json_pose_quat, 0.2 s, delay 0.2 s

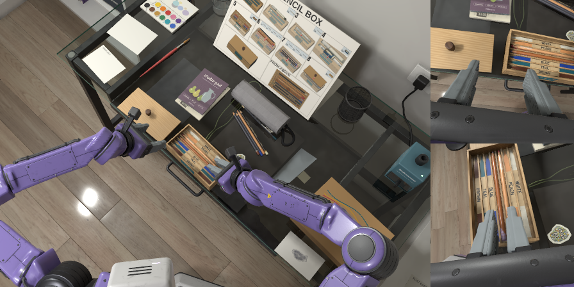R 517 44 815, 34 65 -68, 88 -47 -1, 17. L 524 237 879, 57 -30 -76, -46 -89 1, 63. Base. Camera 98 -81 2058, 36 11 -93, 31 -95 1
{"right": {"position": [0.517, 0.044, 0.815], "rotation": [0.211, -0.786, -0.471, -0.341], "gripper": 0.017}, "left": {"position": [0.524, 0.237, 0.879], "rotation": [0.084, 0.912, -0.223, 0.333], "gripper": 0.063}, "base": [0.000, 0.000, 0.000]}

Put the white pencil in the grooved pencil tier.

{"right": {"position": [0.578, -0.029, 0.816], "rotation": [0.251, -0.823, -0.382, -0.338], "gripper": 0.024}, "left": {"position": [0.524, 0.238, 0.879]}}
